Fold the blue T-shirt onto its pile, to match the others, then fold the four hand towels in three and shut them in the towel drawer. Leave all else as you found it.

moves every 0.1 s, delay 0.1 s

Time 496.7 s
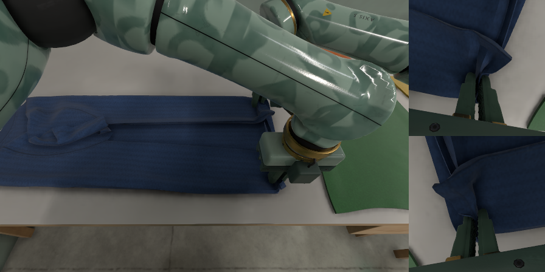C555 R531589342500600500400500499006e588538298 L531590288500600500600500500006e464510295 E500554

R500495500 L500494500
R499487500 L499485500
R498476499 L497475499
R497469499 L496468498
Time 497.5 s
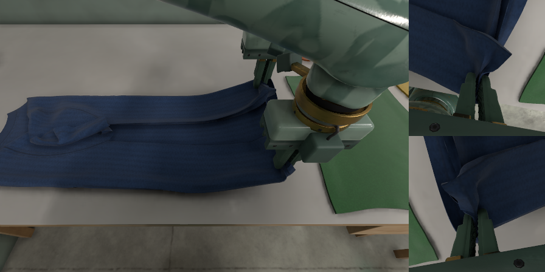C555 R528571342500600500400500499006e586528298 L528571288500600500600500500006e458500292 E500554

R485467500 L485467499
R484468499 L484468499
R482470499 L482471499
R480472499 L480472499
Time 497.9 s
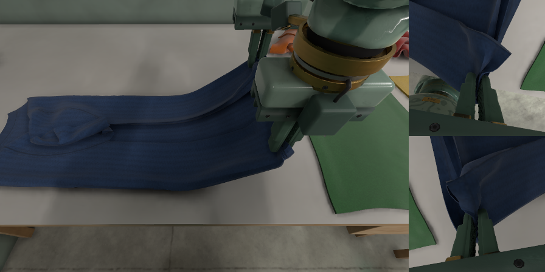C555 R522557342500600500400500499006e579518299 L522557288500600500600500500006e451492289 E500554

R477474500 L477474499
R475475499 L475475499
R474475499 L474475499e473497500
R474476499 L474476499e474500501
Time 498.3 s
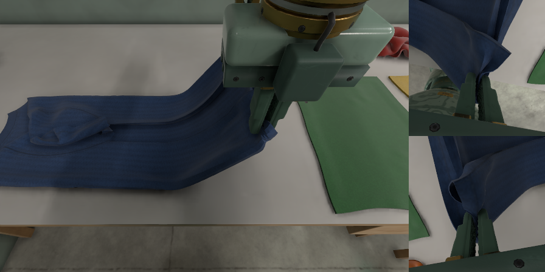C555 R512546342500600500400500499006e569511300 L512546288500600500600500500006e441486286 E500554

R479481500 L479481500
R485486500 L485486500
R493492499 L493493499
L498498499
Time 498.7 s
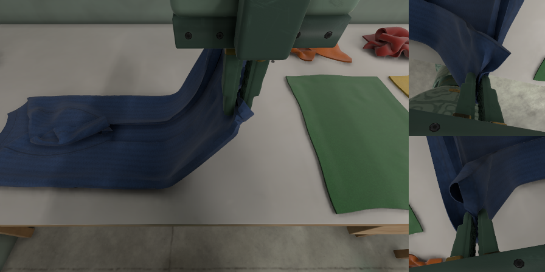C555 R504538342500600500400500499006e558505299 L504538288500600500600500500006e432485286 E500554

hold
hold
hold
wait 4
B500506500
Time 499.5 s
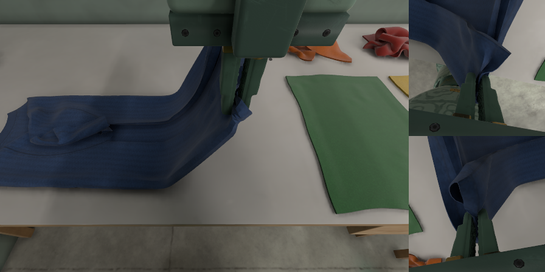C555 R504539341500600500400500499006e558504298 L504538288500600500600500500006e431484285 E500554

B500516500
B500527500
B500537500
B500545500
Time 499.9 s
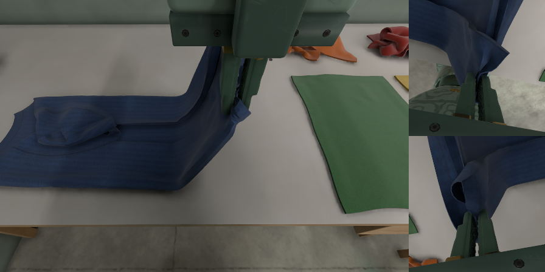C555 R504539341500600500400500499006e557504298 L504538288499600500600501500006e431484285 E500554

B500552500
B500559500
B500563500
B500565500
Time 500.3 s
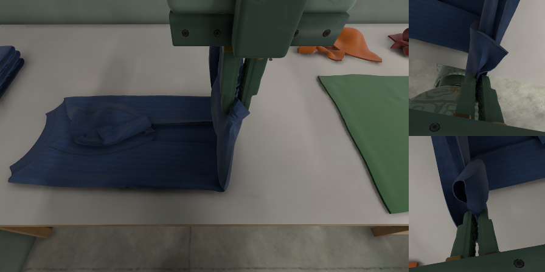C555 R504539341500600500400500499006e554504298 L504538288499600500600501500006e428484285 E500554

B500565500
B500564500
B500560500
B500554500
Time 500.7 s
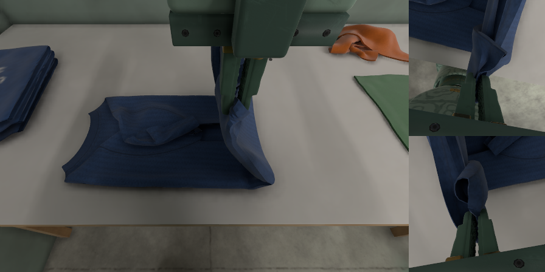C555 R504539341500600500400500499006e558504298 L504538288500600500600500500006e431484285 E500554

B499547501
B499539501
B500529500
B500519500
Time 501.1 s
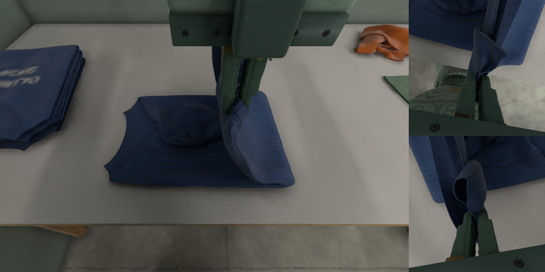C555 R504538341500600500400500499006e558504298 L504538288500600500600500500006e432484285 E500554

hold
hold
hold
R500499500
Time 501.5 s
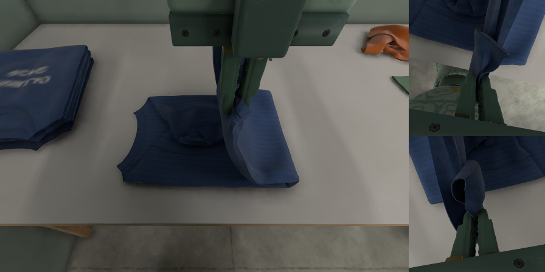C555 R504539341500600500400500499006e558504298 L504538288500600500600500500006e431484285 E500554

hold
hold
hold
hold
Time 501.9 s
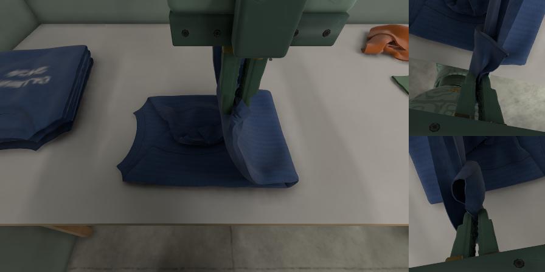C555 R504538342500600500400500499006e557504298 L504538288500600500600500500006e431484285 E500554

hold
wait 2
R495504499 L495504499500500499500
R489509499501500500500 L489509500
R482515500502500500500 L482515501500500498500
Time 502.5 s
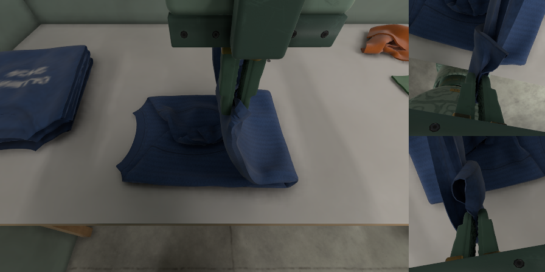C555 R503539342500600500400500499006e557505299 L503539287500600500600500500006e430485286 E500554

R478519500502500500500 L479519501500500497500
R476520500502500500500 L476521500500500496500
R477520500502500500500 L476521500500500496500
R477521499502500501500 L477521500500500497500
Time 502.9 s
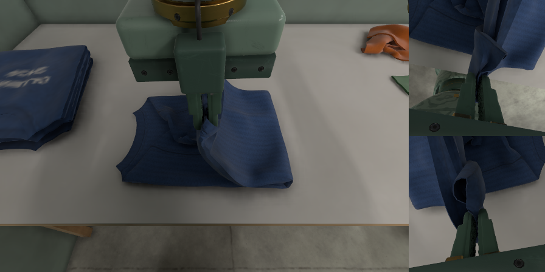C555 R494547342500600502400500499006e551510300 L495547288504600500600496500006e419490288 E500554

R478522499502500501500 L478522501500500497500
R480523500502500500500 L479523500500500497500
R481523500502500500500 L480523500500500496500
R482525499 L483525500500500496500
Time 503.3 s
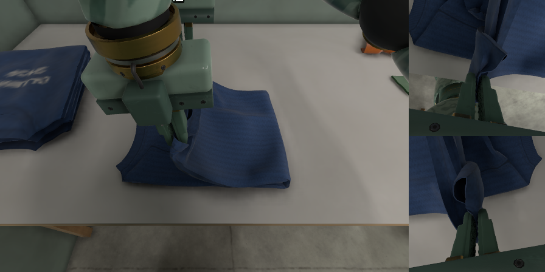C555 R485557342500600505400500500006e545516301 L485557288510600500600490500006e407499289 E500554

R484526499 L484526499500500496500
R486527499 L485527499500500495500e476531499
R486528499 L486528499500500495500
R487529499 L487529500501500495500
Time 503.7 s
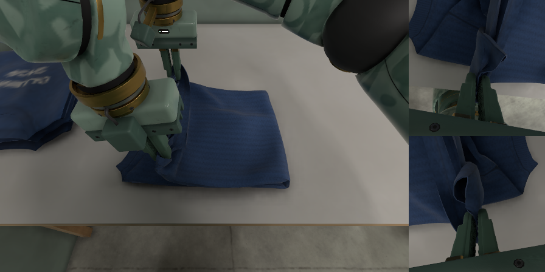C555 R478568342500600506400500499006e539523302 L478568288517599500599483500006e396510289 E500554

R490528499 L489528500501500495500
R493522500 L492523499500500496500
R495516500499500500500 L495516499500500498500
R497508499 L498508499500500499500
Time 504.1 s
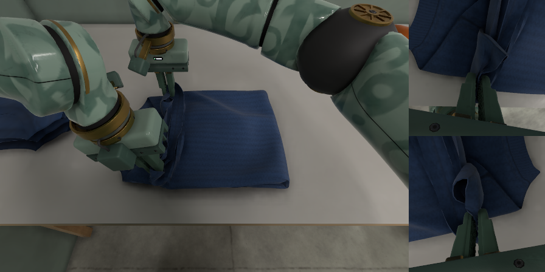C555 R473580342500600506400500499006e535530302 L473580288524597500597476500006e388523287 E500554

hold
hold
hold
L500500500
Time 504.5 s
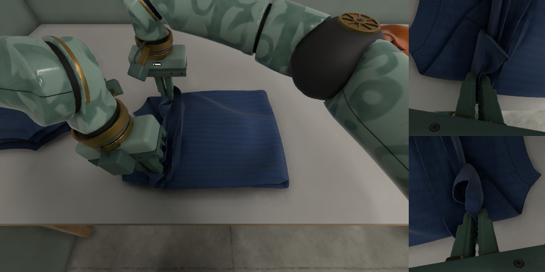C555 R472582342500600505400500500006e534531301 L473582288525597500597475500006e387525287 E500554

R499500500 L499500500500500498500
R496500500501500501500 L496501499500500494500
R493501499502500500500 L493501499501500491500
R492501499503500500500 L492501499501500490500
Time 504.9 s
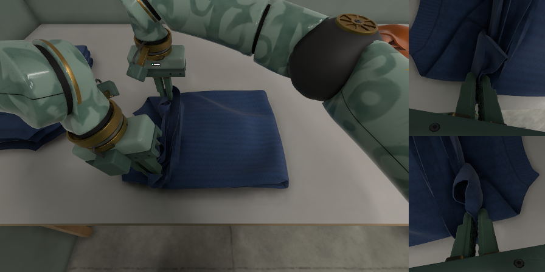C555 R471583342500600506400500499006e533532301 L471583288530595500595470500006e384527284 E500554

R494500499 L493501500500500492500
R497500499
L499500499500500499500
hold
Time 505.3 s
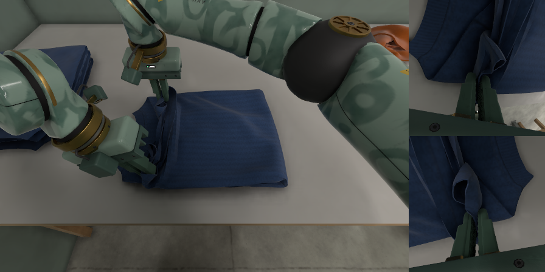C555 R469583342500600508400500500006e531532301 L469583288539592500592461500006e376532278 E500554

hold
hold
hold
R500499500500500500518 L500499500500500500518
hold
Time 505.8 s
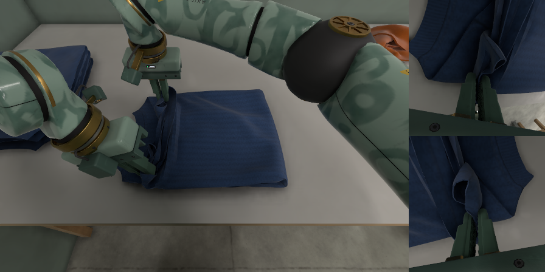C555 R469583342500600508400500500006e531532301 L469583288539592500592461500006e376532277 E500554

hold
hold
L501500499
hold
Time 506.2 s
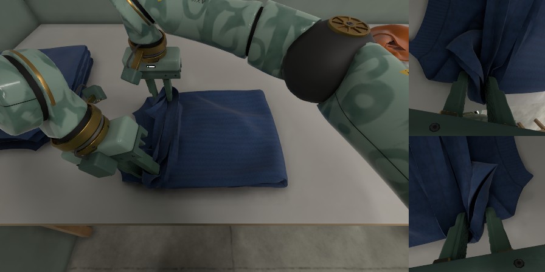C555 R469583342500600508400500500024e531532301 L469583288539592500592461500024e376532277 E500554

hold
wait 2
R490499499501500503524 L489499499500500501524
R481498499502500506500 L478498499500500503500
R477494499503500507500 L475494499500500505500
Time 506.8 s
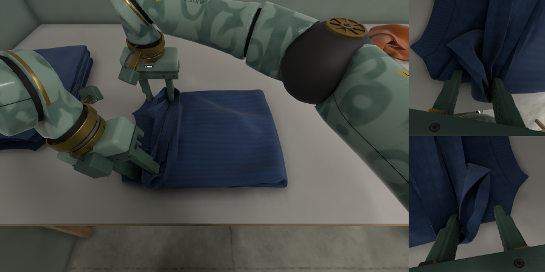C555 R465583342496600509400496499048e529533300 L465583288537593500593463500048e373531274 E500554

R482488500502499507500 L480488500500500507500
R494472500500499504500 L493472500500500509500
R507459500498500500500 L506459499500500511500
R516465499497500498500e505481500 L516465499500500511500
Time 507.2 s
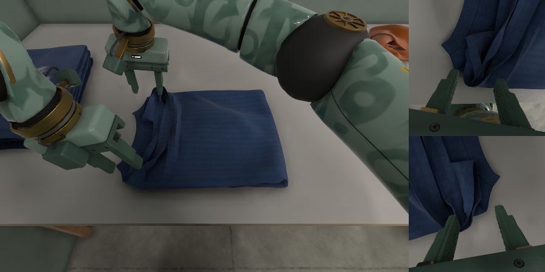C555 R461575342490599510400490498048e528530299 L460575288528596500596472500048e373526272 E500554

R521481499497500497500 L522480500500500509500
R526492500498500497500 L528490501499500507500
R532494499498500498500 L534493501499500505500
R538494498498500498500 L540495501500500505500
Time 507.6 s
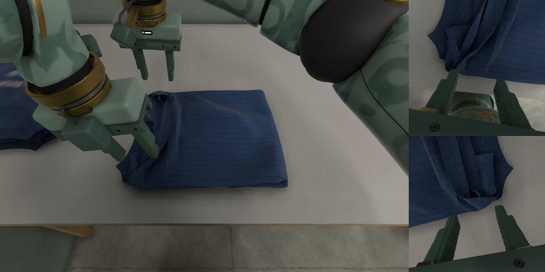C555 R471567342494600506400494499048e534524301 L470567289515599500599485500048e387512283 E500554

R542495498498500498500 L543496501500500505500
R545496498498501498500 L546496502500500504500
R546497497497501497500 L548496502501500504500
R547497497497500497500 L548497502501500504500
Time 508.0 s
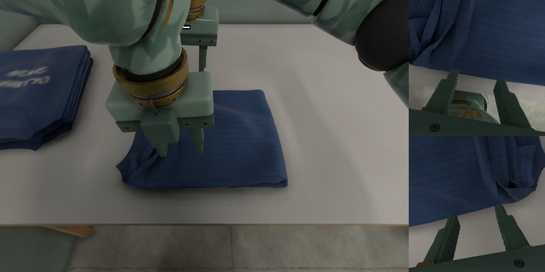C555 R489565341496600504400496500048e550523304 L489565290507600499600493501048e409504293 E500554

R547497497498500498500 L547497502500500504500e555495507
R545499498498500498500 L545498502500500503500
R542501498498500498500 L543501502501500502500
R540506498 L541506502501500501500
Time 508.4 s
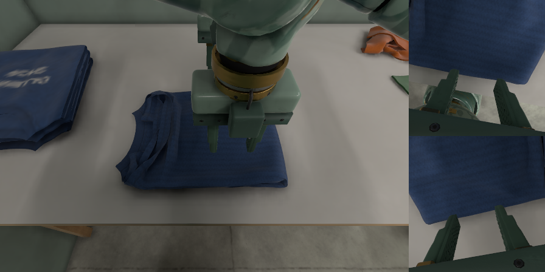C555 R509564340499600501400499500048e568521303 L509564291501600500600499501048e434500296 E500554

R540511498 L540511502
R540517499 L540516502
R537519499e530515491 L538519502
R530516499 L530516502
